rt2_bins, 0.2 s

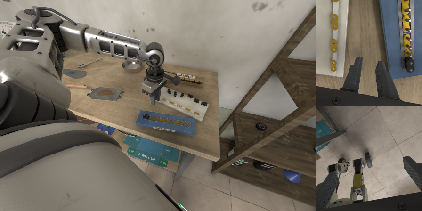R 373 -279 236, 0 0 -100, 0 -100 0, 110. L 379 288 64, 0 1 -100, -100 -5 0, 24. Base. Head 39 48. Camera 102 49 429, 53 42 -74, 62 -78 0

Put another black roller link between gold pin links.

0 128 128 128 128 128 128 0 160 132 127 127 127 99 200 128 128 128 128 128
